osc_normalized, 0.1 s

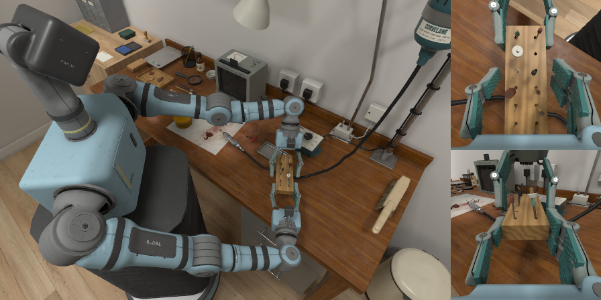R 525 27 92, 18 98 -7, 98 -19 0, 58. L 537 89 106, -11 -53 -84, -98 19 1, 76. Camera 335 -406 846, 0 64 -77, 100 -6 -5

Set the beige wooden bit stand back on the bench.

[0.000, 0.000, 0.000, 0.000, 0.000, 0.000, 0.20, 0.000, 0.000, 0.000, 0.000, 0.000, 0.000, 0.19]
